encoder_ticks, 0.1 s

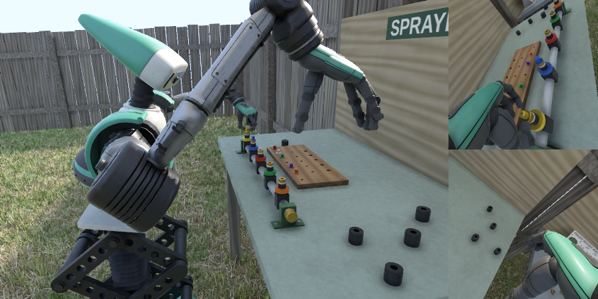R joints 133 80 -74 102 -89 99 -159, 452 -398 356, 1 0 -100, 100 0 1, 96, tips 15 -12 123, 21 106 124, 4 106 125, -13 107 122, -28 104 102. L joints 97 93 -79 87 124 -74 -61, 465 478 121, 4 -4 -100, -62 78 -6, 15, tips 17 -25 107, 18 -67 108, 6 -43 67, -10 -40 59, -22 -40 53. Torso joints 180. Base. Camera 217 -891 485, 9 95 -31, 99 -11 -5
3562,2960,1200,3207,1033,3179,244,96,15,-12,123,21,106,124,4,106,125,-13,107,122,-28,104,102,3156,3110,1144,3042,3462,1204,1356,15,17,-25,107,18,-67,108,6,-43,67,-10,-40,59,-22,-40,53,180,0,0,2048

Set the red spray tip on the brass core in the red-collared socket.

3562,2960,1201,3207,1033,3179,245,96,15,-12,123,21,106,124,4,106,125,-13,107,122,-28,104,102,3156,3110,1144,3042,3463,1204,1355,18,17,-24,106,17,-70,107,6,-43,73,-10,-40,62,-21,-39,58,180,0,0,2048
